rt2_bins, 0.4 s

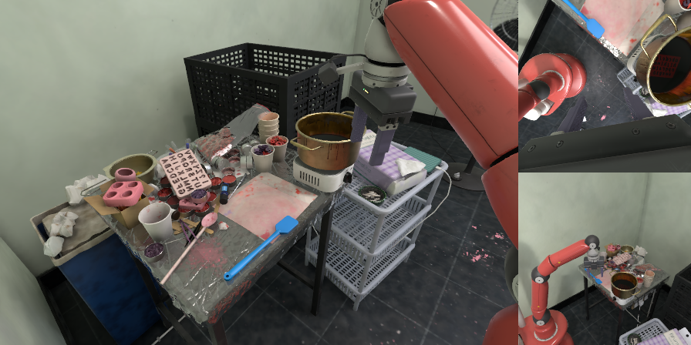R 375 -192 192, 6 -4 -100, 79 -61 7, 66. Camera 218 248 445, 57 -59 -57, -74 -67 -5

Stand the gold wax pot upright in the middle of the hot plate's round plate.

0 124 131 129 128 128 128 102
